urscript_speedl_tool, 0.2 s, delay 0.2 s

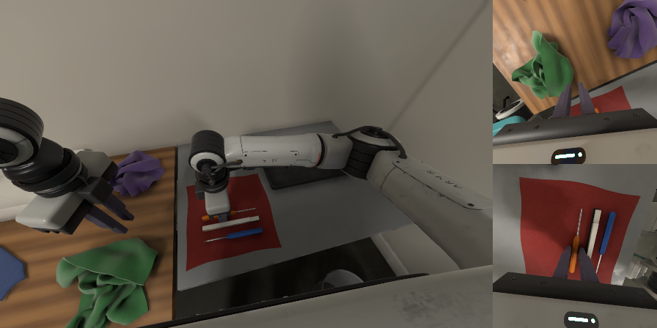R -69 486 221, 0 100 0, 20 0 -98, 21. L -276 386 153, 0 100 0, 7 0 100, 18. Base. Head -9 50. Camera 1303, 0 77 64, 100 0 0

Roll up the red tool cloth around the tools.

speedl(in_tool([0.068, 0.048, -0.131, 0.00, -0.05, 0.00]), a=5) # right
rq_move(214) # right
speedl(in_tool([-0.002, 0.000, 0.000, 0.00, 0.00, 0.00]), a=5) # left
rq_move(219) # left
set_base([0.000, 0.000, 0.00])
set_head([0.00, 0.00])
